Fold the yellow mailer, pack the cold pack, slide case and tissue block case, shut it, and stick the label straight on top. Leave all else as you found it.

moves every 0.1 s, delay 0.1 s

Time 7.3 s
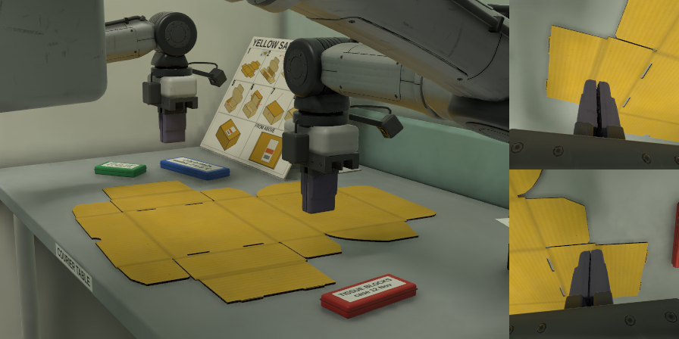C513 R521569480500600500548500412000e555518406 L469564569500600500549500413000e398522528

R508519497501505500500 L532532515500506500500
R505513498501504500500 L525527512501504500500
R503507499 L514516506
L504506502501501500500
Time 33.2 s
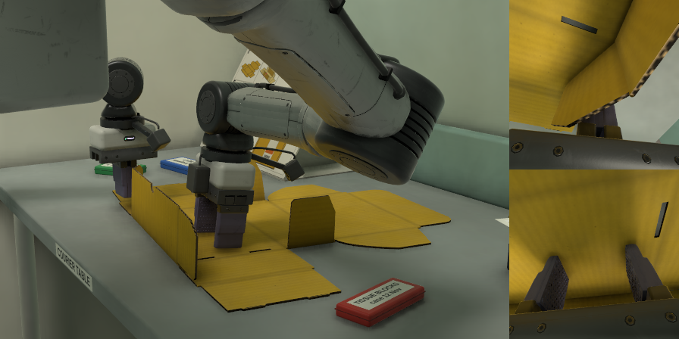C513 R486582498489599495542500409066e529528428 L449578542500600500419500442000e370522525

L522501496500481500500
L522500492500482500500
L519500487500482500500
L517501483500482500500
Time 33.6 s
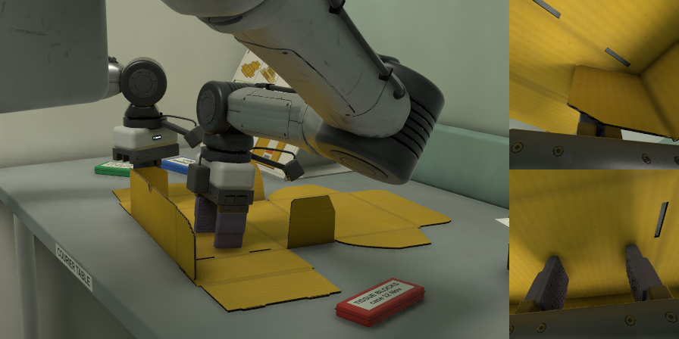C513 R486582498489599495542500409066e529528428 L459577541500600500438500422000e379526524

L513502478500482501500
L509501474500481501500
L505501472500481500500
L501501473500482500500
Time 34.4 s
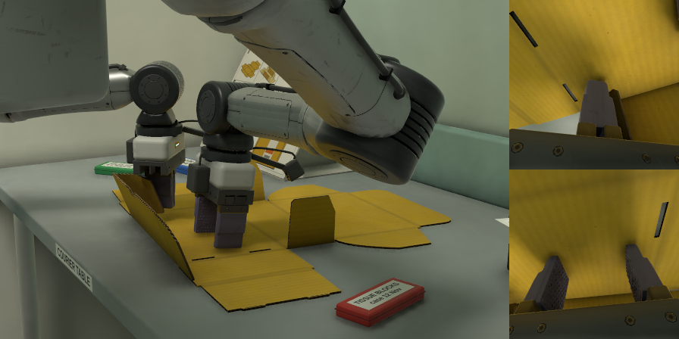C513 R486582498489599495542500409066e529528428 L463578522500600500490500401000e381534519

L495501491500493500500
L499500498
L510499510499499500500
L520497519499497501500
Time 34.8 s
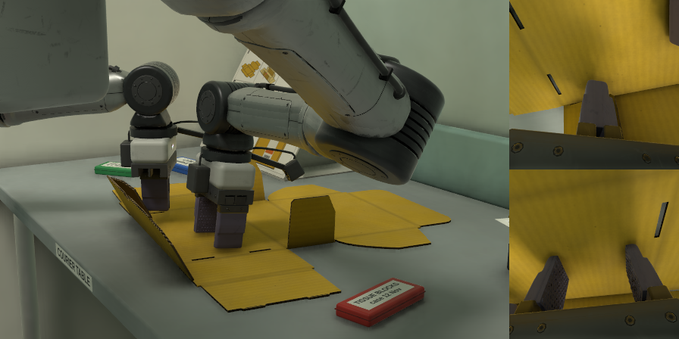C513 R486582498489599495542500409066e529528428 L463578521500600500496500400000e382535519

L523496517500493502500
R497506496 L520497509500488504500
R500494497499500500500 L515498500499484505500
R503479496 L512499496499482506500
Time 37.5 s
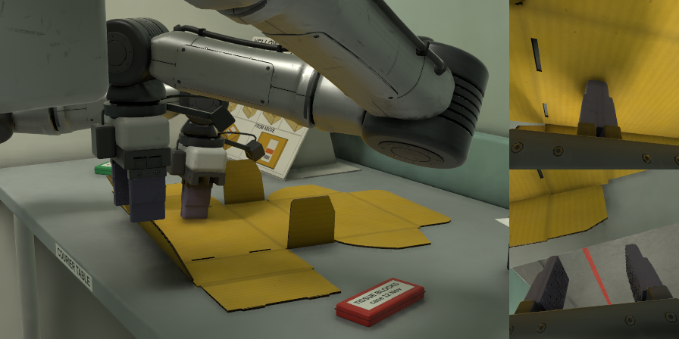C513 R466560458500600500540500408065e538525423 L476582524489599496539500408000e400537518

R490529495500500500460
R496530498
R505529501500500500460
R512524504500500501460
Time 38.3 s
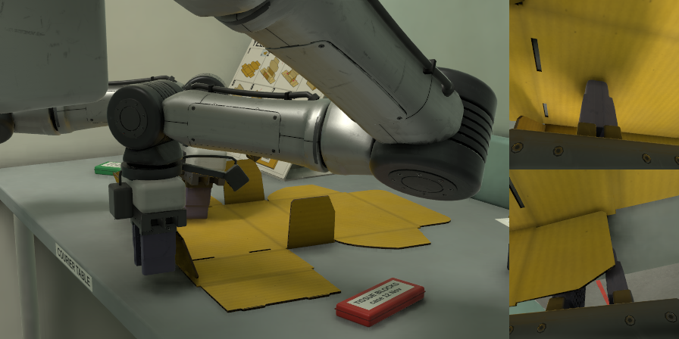C513 R473578460500600501540500408014e542528415 L476582524489599496539500408000e400537518

R529500515
R525500521
R517500526
R510500531e494491515
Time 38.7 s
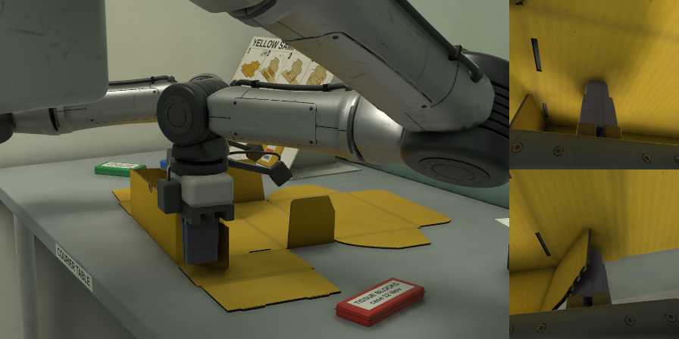C513 R485578468500600500540500408000e546525414 L476582524489599496539500408000e400537518

R501500533
R494500533500500500500
R485500529
R478500525
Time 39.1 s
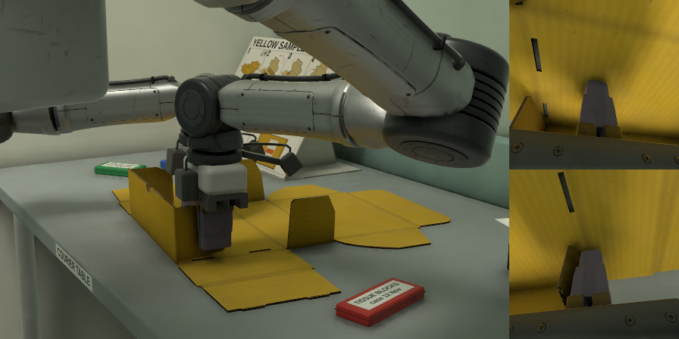C513 R485578483500600500540500408000e539523423 L476582524489599496539500408000e400537518

R473500517
R473500511
R483500505
R496500500
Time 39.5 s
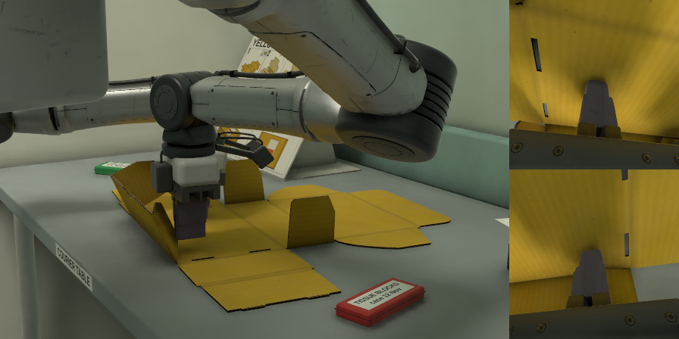C513 R475578489500600500540500408000e531524430 L476582524489599496539500408000e400537518

R515499498
R530497500e519491491
R538495508
R536493511 L496507498
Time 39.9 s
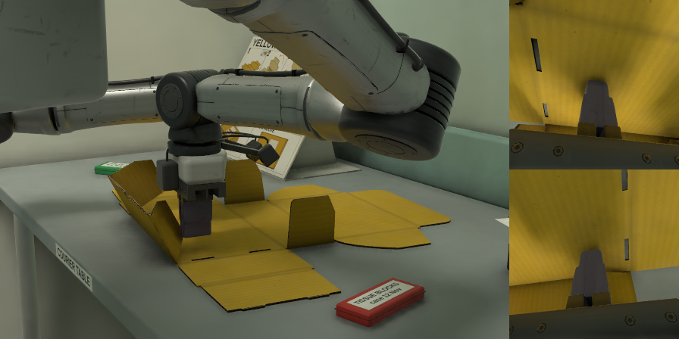C513 R484577489500600500540500408000e537521427 L476582524489599496539500408000e399537518

R530493491 L498494498500500501500
R526494465 L499481500501500499500
R523497449e535497460 L498476514502500495500
R521499447 L494481532502500494500
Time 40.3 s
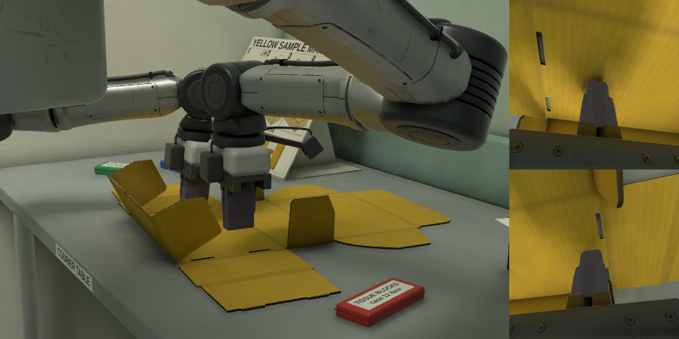C513 R497574482500600500540500408000e548519415 L476577524491600497539501408000e398535520

R518501449 L487489546502500494500
R515504448 L483497549502500494500
R515506445 L479502547
R515506446e520497454 L477503545
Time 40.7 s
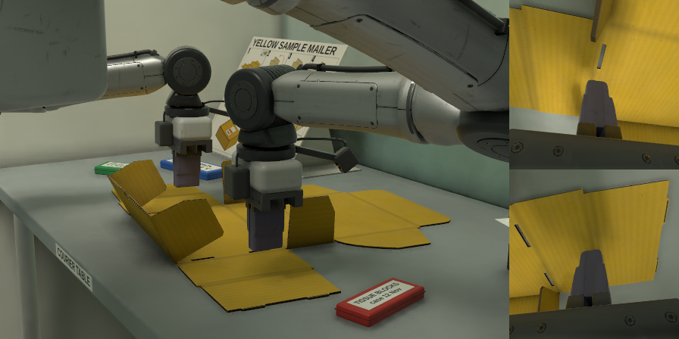C513 R505575456500600501540501408000e559520395 L469573546500600499539500408000e391529523

R514504454 L475503545
R511503464 L474503545
R505502480 L473504545
L474504543
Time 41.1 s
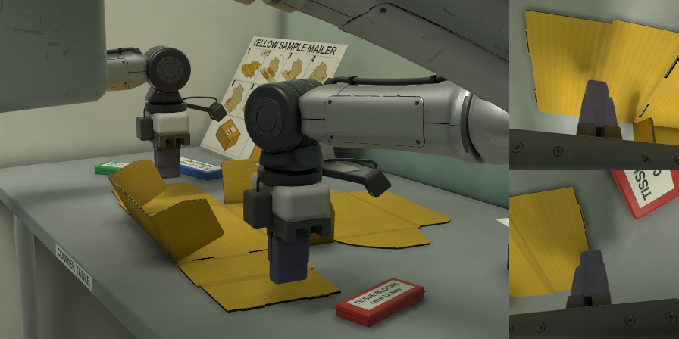C513 R509576441500600501539501408000e564518381 L460575563500600499539499408000e387525526

L477503538
L482502531
L490502517
hold
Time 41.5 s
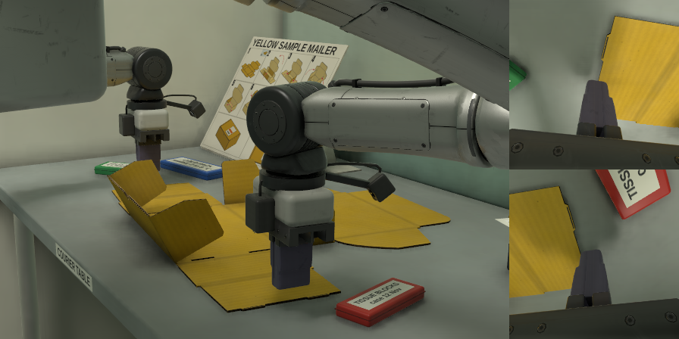C513 R509576441500600500540500408000e564518381 L451576578500600499539500408000e387523527

hold
hold
R500500500
hold
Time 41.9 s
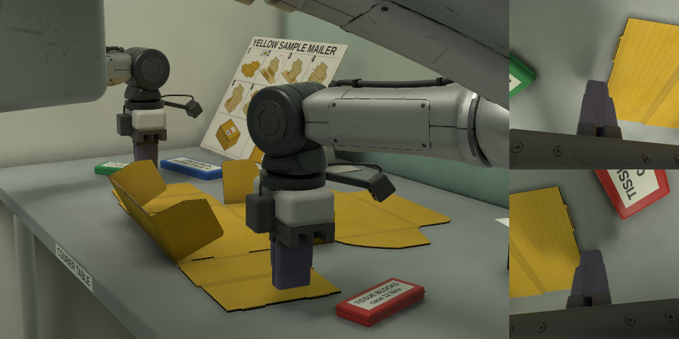C513 R509576441500600500540500408000e564518381 L451576578500600500539500408000e387523527

R501500500 L501500500
R502500500 L501500501
hold
hold
hold
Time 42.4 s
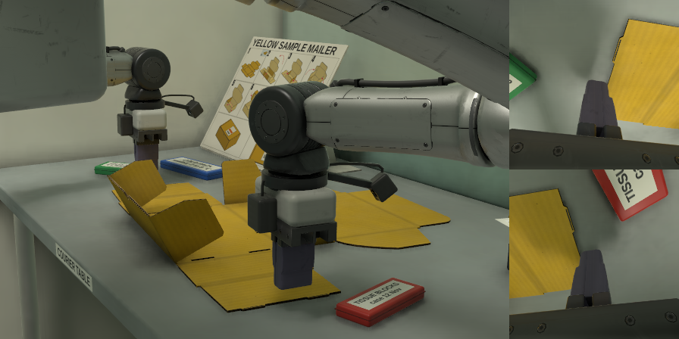C513 R510576441500600500540500408000e564518381 L451576578500600500539500408000e388523527

R499510501 L500509499
R499518502 L501517499
R499518501 L500519498
R499513502 L501513497
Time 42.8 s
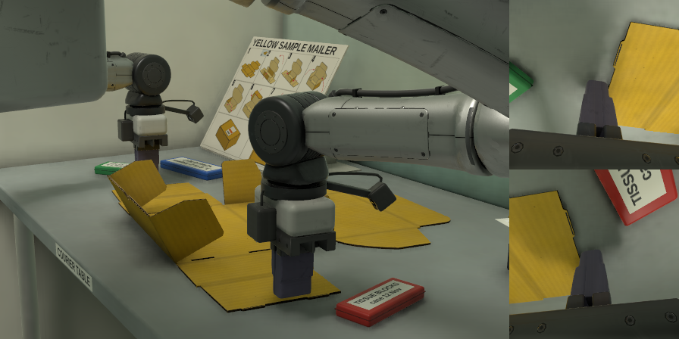C513 R510581441500600500540500408000e563521381 L451581578500600500539500408000e389525526

R497507507 L503507494
R495502510 L504501491
R496499509 L503498493
R498496504 L502496495500500499500
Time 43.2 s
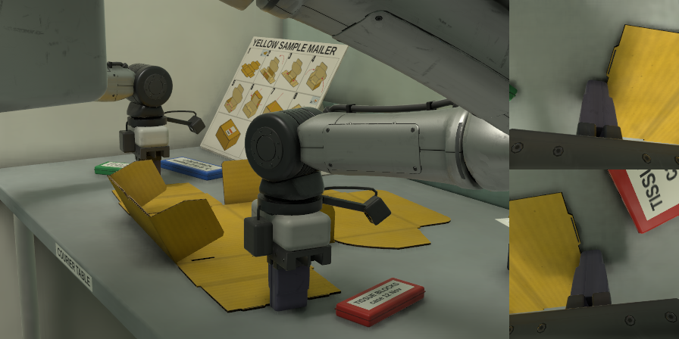C513 R509583444500600499540499408000e561522383 L452583576499600500540501408000e388526526

R498488505 L504490494
R497480507e503490508 L505482493
R496474511e503487512 L506477490
R494473514 L507475487
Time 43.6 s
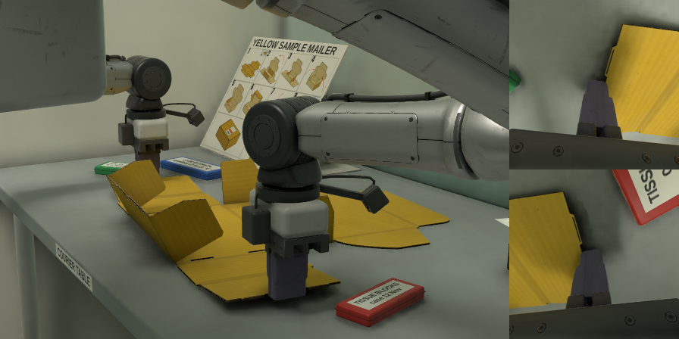C513 R508577444500600499539499408000e563519386 L452577575500600501540501408000e386524526

R492476518 L509478482
R492482517 L508483483
R499496501 L501497498
R507511483 L493511515
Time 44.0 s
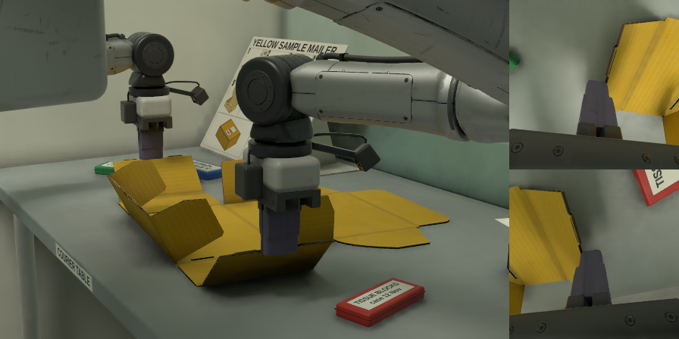C513 R506568450500600500539500408000e562516390 L455568570500600501539501408000e385522527

R510525478 L491525519
R507532484 L494532514
R501527497 L499528504
R497516507e495506507 L503516495e501504498
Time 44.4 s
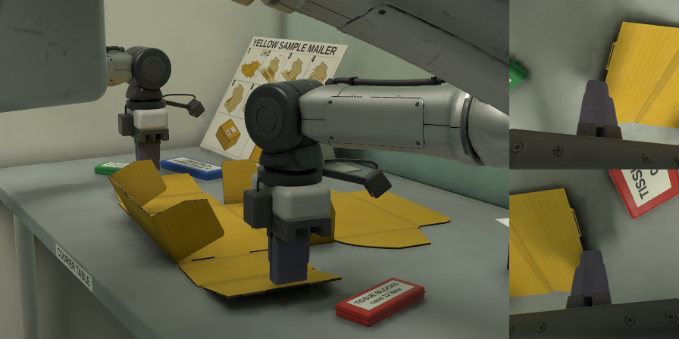C513 R509580443500600500540500408000e562521383 L452580576500600500539500408000e388525526

R496500511 L504500491
R496487511 L504488490
R494481514 L506483486
R492479517 L508482483
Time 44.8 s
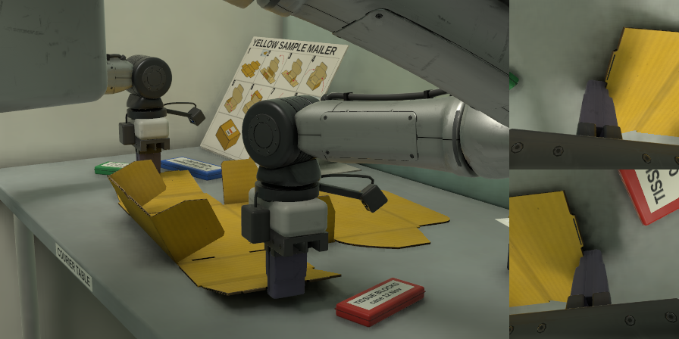C513 R508578445500600499540499408000e562520387 L453577574500600501540501408000e386524527

R491475521 L509479480
R490472523 L510475478
R489468524e497486527 L511469476
R489463524e496482529 L511463476
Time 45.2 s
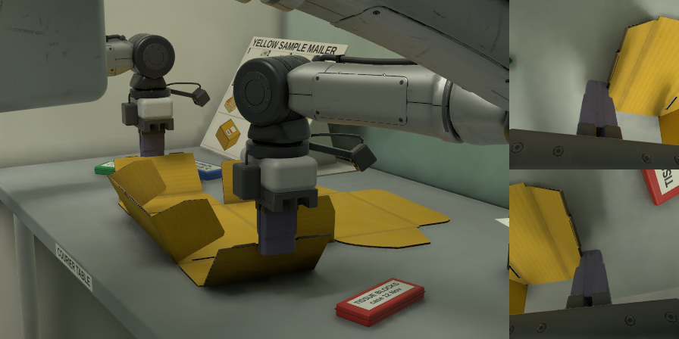C513 R504567453500600500540500408000e561515396 L456567566500600501540500408000e384522527

R488463529e492482533 L513465471
R485469534 L515470467
R483476539 L517476462
R482483541 L518482460e508493504
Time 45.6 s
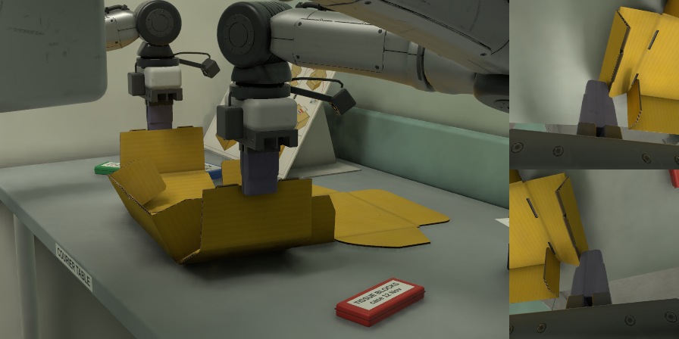C513 R498552468500600500540500408000e556509411 L463551551500600501539500408000e385520528

R481491542 L519491458e509492505
R481497542 L518498458e511493504
R482503539 L517505460e513500501
R486505532 L514505467
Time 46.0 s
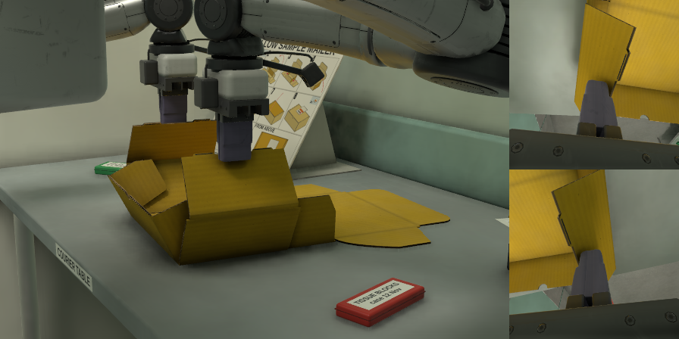C513 R491549484500600500540500408000e545507426 L469549535500600501539501408000e390518530

R494494513 L506493485
R501479497 L499479501e499480509
R503471495 L498471505e498470512
R501472501 L499472502e500473510
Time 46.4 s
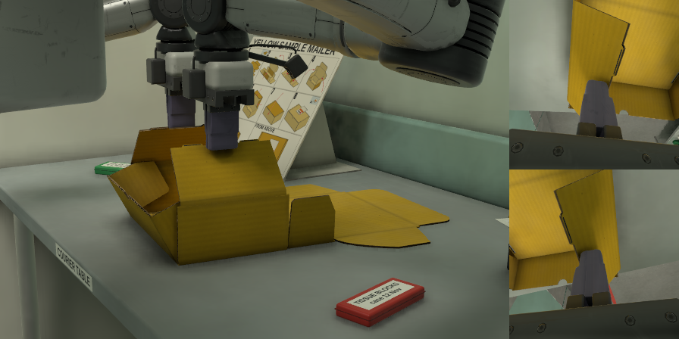C513 R489544488500600500540500408000e544504429 L471544530500600500539500408000e391512532

R499483501 L500483500e502485505
Le501494502
R500500499 L500500499
hold
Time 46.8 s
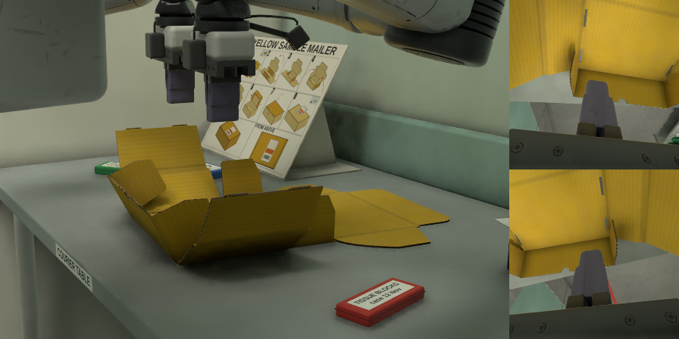C513 R489538489500600500540500408000e544501429 L471539530500600500539500408000e391508534

hold
hold
hold
L501500500
hold
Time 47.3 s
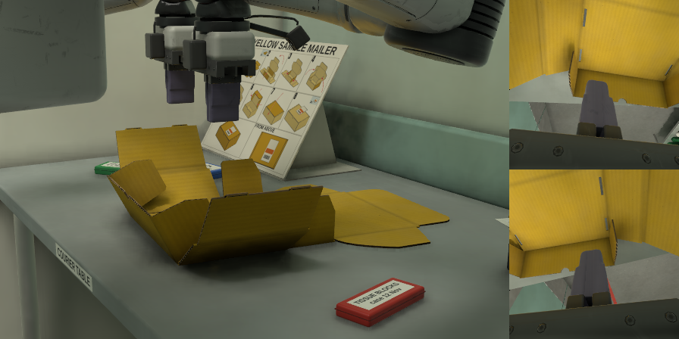C513 R489538489500600500540500408000e544501429 L471538530500600500539500408000e391508534

hold
hold
R498512507499500501540 L503501503499506501540
R496525515499500502540 L507502506498512501540
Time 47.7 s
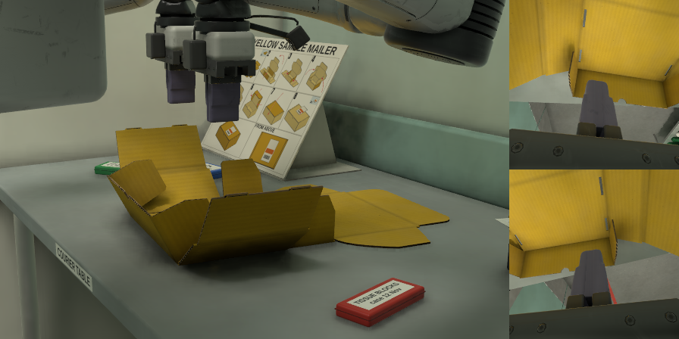C513 R489540490499600500540500408000e544502430 L472539531500600499536500407000e392508534

R493535521498500504540 L511503509498515501540
R492540522498500504540 L512504510498517501540
R494544520498500504540e481519508 L512504510498518501540
R495546516498500504540e482519505 L512504510498518501540
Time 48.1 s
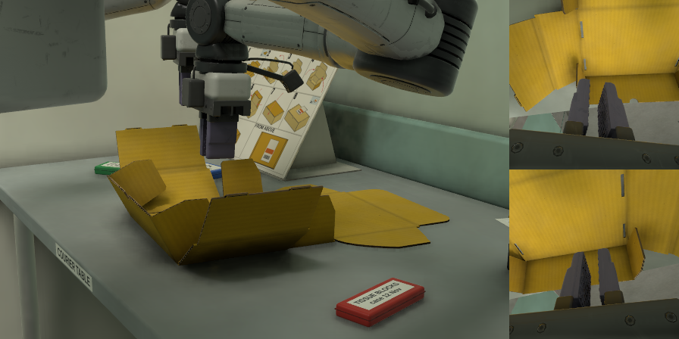C513 R486557499494600496540499408022e536510433 L477540535498600496513497401023e397507534

R497548509498500505536e485523500 L512504509497518501540
R498548503499499504500e487524497 L512505509497518500540
R500542500499500503500e490520496 L511506509498518500540
R500532500 L510506509498518501540
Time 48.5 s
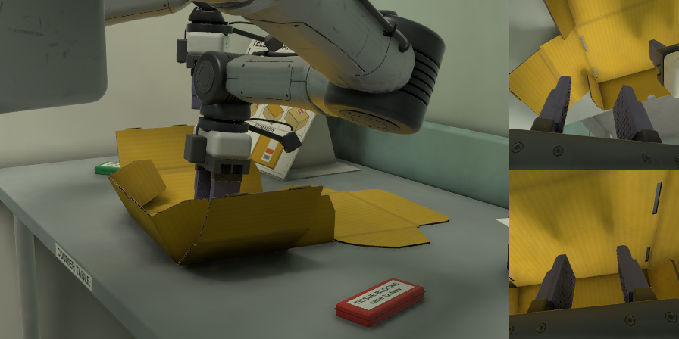C513 R485576501488599494540499408057e530520433 L482542539495600493486493401059e404506534

R500521500 L510506509498518501535
R500511500 L510507509498518501500
R500507500 L510509508498518501500
R500509500 L509509508498518501500
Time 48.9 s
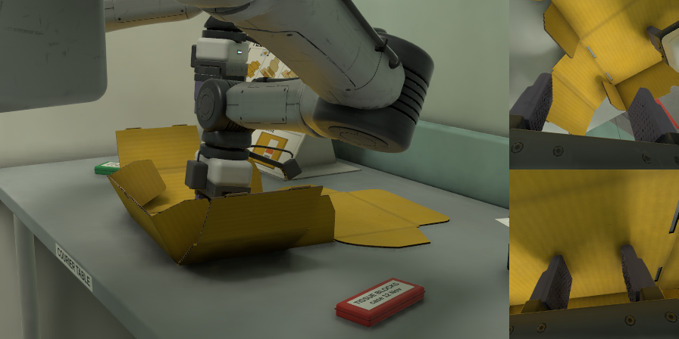C513 R485582501488599494540500408057e528522433 L487546543491599491457488411094e410506533

L509509508498518501500
R500509499 L508510508497518501500
L507511507497518501500
L507511507498518501500
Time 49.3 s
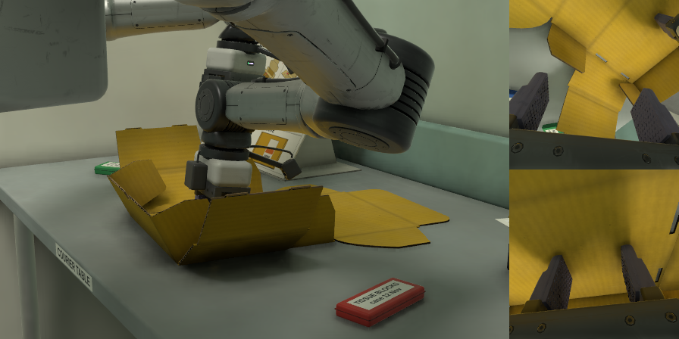C513 R485582501488599495540500408057e528522433 L490550546487599490437484424094e416506532

L507512507498518500500
L506513507498518500500
L506513507498518501500
L506512506498518501500
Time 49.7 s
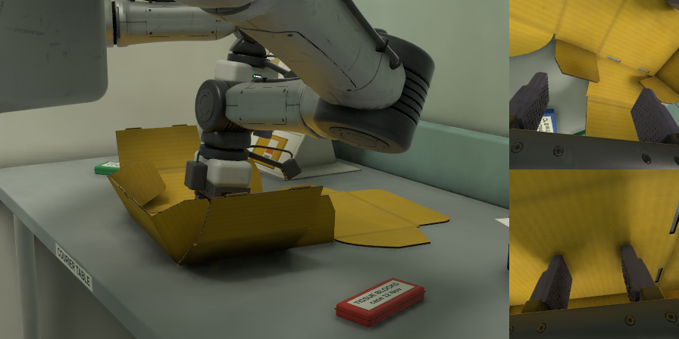C513 R485582501488599495540500408057e528522433 L494556549483598491417481447094e422507530

L506511505498516501500
L504509505499513501500
L502505503499507500500
L500501501500502500500
